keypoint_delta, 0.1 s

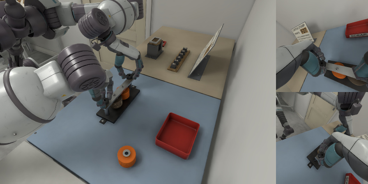R -127 422 420, 1 100 1, 15 -1 99, 26, tips 20 36 153, 35 82 155, 9 82 155. L -38 424 581, 0 100 0, -98 0 -19, 26, tips 21 -33 153, 34 -80 154, 9 -79 154. Base. Camera 1373, 0 67 74, 100 0 0

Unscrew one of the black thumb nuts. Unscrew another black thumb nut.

R499499500494500504505500492t500500499i500501500m500500500 L500500500493500507503500494t501500500i500499500m500499500 B500500500
